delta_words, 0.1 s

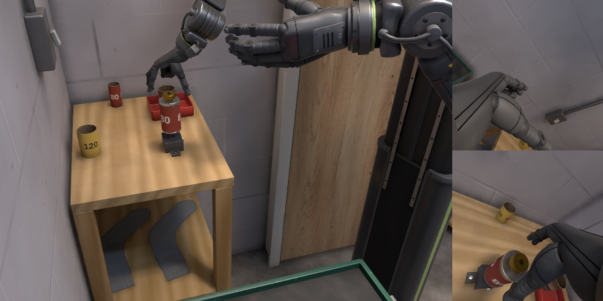R -142 445 976, 0 100 0, -97 0 26, 81, tips 13 -11 103, 20 89 104, 5 89 105, -8 34 56, -18 33 50. L 44 149 559, -67 -2 74, 72 -28 64, 81, tips 13 10 103, 18 -89 104, 3 -89 105, -11 -90 102, -24 -88 86. Base. Camera 1474, 0 54 84, 100 0 0

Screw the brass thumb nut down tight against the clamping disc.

R up 26 tipaway 0t500500500i500500500m500500500l500500500 L away 1 B500500500
